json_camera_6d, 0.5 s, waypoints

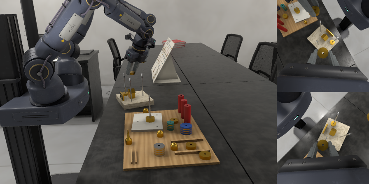R -35 -103 1240, -27 78 56, 67 -26 69, 37. L 19 -185 1403, -19 98 -7, -85 -12 52, 37. Base. Camera 483, -6 -95 -31
{"right": {"position": [-0.035, -0.103, 1.240], "rotation": [-0.689, -0.566, 0.453, 0.671, -0.261, 0.694], "gripper": 0.037}, "left": {"position": [0.019, -0.185, 1.403], "rotation": [-0.500, -0.154, -0.852, -0.845, -0.125, 0.519], "gripper": 0.037}, "base": [0.000, 0.000, 0.000]}

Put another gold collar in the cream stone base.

{"right": {"position": [-0.042, -0.088, 1.277], "rotation": [-0.685, -0.572, 0.452, 0.676, -0.266, 0.687], "gripper": 0.030}, "left": {"position": [0.019, -0.185, 1.403], "rotation": [-0.500, -0.153, -0.852, -0.845, -0.126, 0.519], "gripper": 0.030}, "base": [0.000, 0.000, 0.000]}
